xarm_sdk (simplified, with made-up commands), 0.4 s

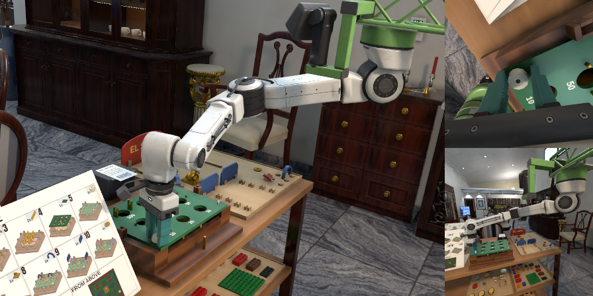R 643 559 101, 0 0 -100, 96 -27 0, 35. Base. Camera -3 1368 720, 48 -80 -35, -84 -54 8
arm.set_servo_cartesian([643.4, 559.0, 101.3, 179.8, 0.0, 74.5])
arm.set_gripper_position(318)
base.move(0.0, 0.0, 0.0)

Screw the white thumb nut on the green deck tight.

arm.set_servo_cartesian([643.3, 559.3, 101.4, 179.9, 0.1, 75.2])
arm.set_gripper_position(174)
